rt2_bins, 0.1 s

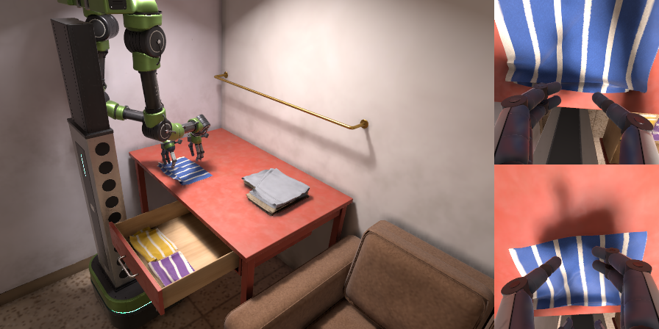R 415 -25 852, 0 0 -100, -2 -100 0, 45, tips 0 -32 145, 12 31 147, -12 31 146. L 250 -21 852, 0 0 -100, -2 -100 0, 46, tips 0 32 145, 12 -31 146, -12 -31 147. Base. Camera -534 -1519 1747, 59 65 -47, 76 -65 4

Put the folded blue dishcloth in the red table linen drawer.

0 127 128 126 128 128 128 163 128 128 128 128 128 128 128 128 128 127 128 126 128 128 128 162 128 128 128 128 128 128 128 128 128 128 128 128
